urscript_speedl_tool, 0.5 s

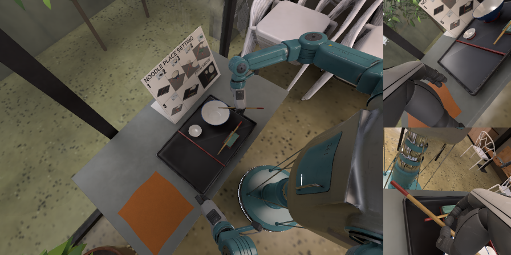R 180 775 431, 4 99 10, 4 10 -99, 0, tips 18 38 105, 19 54 108, 7 45 63. L 28 726 -17, 0 100 0, 64 0 -77, 96, tips 15 12 123, 21 -106 124, 4 -106 125. Base. Camera 1681, -6 91 40, 100 6 0

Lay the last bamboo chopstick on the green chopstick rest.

speedl(in_tool([-0.052, 0.169, 0.006, 0.20, -0.07, -1.10]), a=5) # right
rq_move(255) # right
set_thumb([0.000, 0.000, 0.000]) # right
set_index([0.000, 0.000, 0.000]) # right
set_middle([0.000, 0.000, 0.000]) # right
speedl(in_tool([0.000, 0.000, 0.000, 0.00, 0.00, 0.00]), a=5) # left
rq_move(0) # left
set_thumb([0.000, 0.000, 0.000]) # left
set_index([0.000, 0.000, 0.000]) # left
set_middle([0.000, 0.000, 0.000]) # left
set_base([0.000, 0.000, 0.000])
